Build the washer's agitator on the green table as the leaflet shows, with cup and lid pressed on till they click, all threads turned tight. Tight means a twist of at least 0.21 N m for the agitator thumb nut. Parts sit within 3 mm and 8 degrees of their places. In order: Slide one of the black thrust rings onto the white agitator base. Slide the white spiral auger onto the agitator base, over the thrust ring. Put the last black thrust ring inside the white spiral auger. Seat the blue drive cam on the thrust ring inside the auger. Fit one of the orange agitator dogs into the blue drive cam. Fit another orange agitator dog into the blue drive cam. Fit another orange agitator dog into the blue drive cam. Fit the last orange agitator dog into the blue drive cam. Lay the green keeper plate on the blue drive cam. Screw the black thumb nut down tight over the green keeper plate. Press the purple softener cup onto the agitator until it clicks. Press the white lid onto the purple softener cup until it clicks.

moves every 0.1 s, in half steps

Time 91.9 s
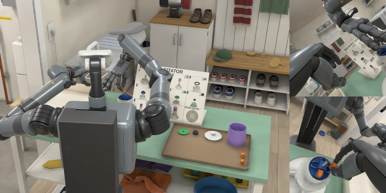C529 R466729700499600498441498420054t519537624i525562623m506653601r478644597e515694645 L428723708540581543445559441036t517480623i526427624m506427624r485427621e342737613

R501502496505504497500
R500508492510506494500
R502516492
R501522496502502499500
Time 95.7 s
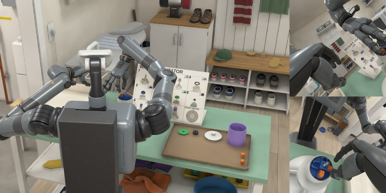C529 R466730699502600503438503421062t519533624i526569625m506653601r478644597e520694645 L428723708540581543445559441036t517480623i526427624m506427624r485427621e342737613

Re492536506
Re493536502
Re489528503
Re493518502
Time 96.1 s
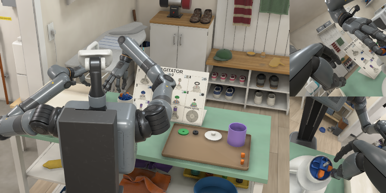C529 R466730699502600503438503421061t519533624i526569625m506653601r478644597e519701645 L428723708540581543445559441036t517480623i526427624m506427624r485427621e342737612

R501500498
hold
hold
hold
R507476496500520500500e528482495 Le501500498
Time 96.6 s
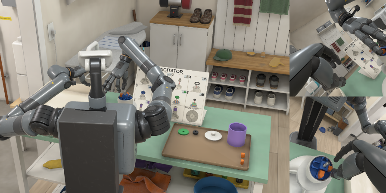C529 R466730699502600503438503421061t519533624i526569625m506653601r478644597e518702645 L428723708540581543445559441036t517480623i526427624m506427624r485427621e342737613

R517452492500540500500e561466489
R538446481500552500500e594468474
R555458471499556502500e609482463
R567472466498558501500
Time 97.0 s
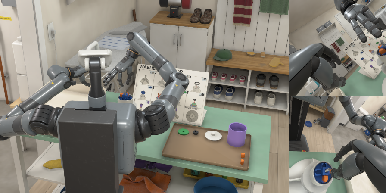C529 R473721696503600502415504448061t519533624i526569625m506653601r478644597e537696640 L428723708540581543445559441036t517480623i526427624m506427624r485427621e342737612

R570484465498558501500
R570492465499560502500e604516429
R568498462499560502500e596510420
R570504463499558502500
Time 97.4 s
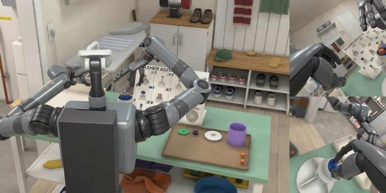C529 R488719688502600501401502490061t519533624i526569625m506653601r478644597e559698625 L428723708540581543445559441036t517480623i526427624m506427624r485427621e342737612

R570506463500558500500
R568510462500558500500
R568510464499558502500
R569512467499558502500
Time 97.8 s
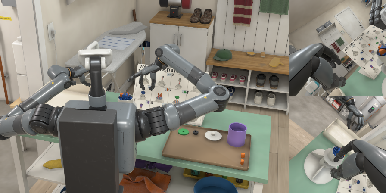C529 R503721680502600500406501534061t519533624i526569625m506653601r478644597e574695603 L428723708540581543445559441036t517480623i526427624m506427624r485427621e342737612

R568514469500558500500
R568516477500558500500
R570516486500558500500
R573518489500558500500
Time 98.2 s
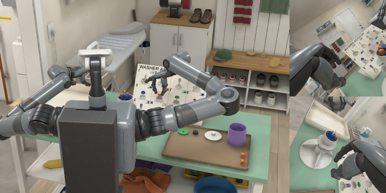C529 R518724675501600500429501571061t519533624i526569625m506653601r478644597e578685581 L428723708540581543445559441036t517480623i526427624m506427624r485427621e342737612

R573520489500558500500
R575520485500558500500
R577522483500558500500e478460434
R576522479500558500500e475464439
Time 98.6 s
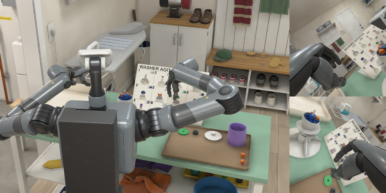C529 R534729672500600499467501594061t519533624i526569625m506653601r478644597e575675565 L428723708540581543445559441036t517480623i526427624m506427624r485427621e342737612

R575522477502560501500e475468446
R576524473502560501500
R574524470500558500500
R573526466500558500500
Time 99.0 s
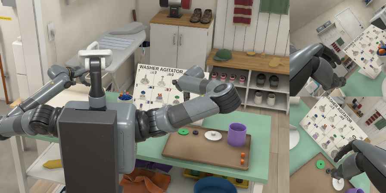C529 R551734666500600500511500599061t519533624i526569625m506653601r478644597e569668555 L428723708540581543445559441036t517480623i526427624m506427624r485427621e342737613

R571526465501558498500
R571526461501558498500
R569528459500560500500
R566528456502560501500
